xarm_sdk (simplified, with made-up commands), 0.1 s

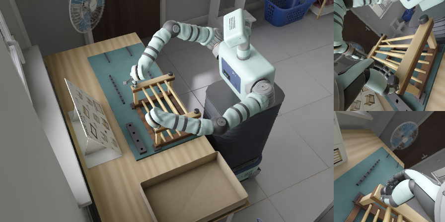R 601 -216 202, 0 0 -100, -14 -99 0, 21, tips 13 23 104, 18 56 105, 3 56 105. L 600 93 205, 0 0 -100, 39 92 0, 21, tips 13 -22 104, 18 -57 106, 3 -55 105. Base. Camera 1005 1002 1489, -29 -58 -76, -90 43 1
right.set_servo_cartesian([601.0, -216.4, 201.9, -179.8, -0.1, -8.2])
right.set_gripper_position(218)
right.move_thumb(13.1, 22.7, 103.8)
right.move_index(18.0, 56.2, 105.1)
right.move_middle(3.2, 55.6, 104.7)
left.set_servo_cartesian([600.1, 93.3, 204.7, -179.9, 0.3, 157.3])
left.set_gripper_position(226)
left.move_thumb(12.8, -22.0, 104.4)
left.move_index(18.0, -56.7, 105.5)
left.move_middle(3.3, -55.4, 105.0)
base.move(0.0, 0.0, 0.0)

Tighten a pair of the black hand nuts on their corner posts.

right.set_servo_cartesian([600.3, -217.5, 203.2, -179.8, 0.0, 9.6])
right.set_gripper_position(219)
right.move_thumb(13.1, 21.8, 103.7)
right.move_index(19.1, 56.7, 105.1)
right.move_middle(3.2, 56.6, 104.7)
left.set_servo_cartesian([599.2, 93.3, 205.1, -180.0, 0.3, 175.1])
left.set_gripper_position(236)
left.move_thumb(13.0, -21.0, 104.4)
left.move_index(17.8, -57.6, 105.4)
left.move_middle(3.3, -56.2, 104.9)
base.move(0.1, -0.1, 0.0)
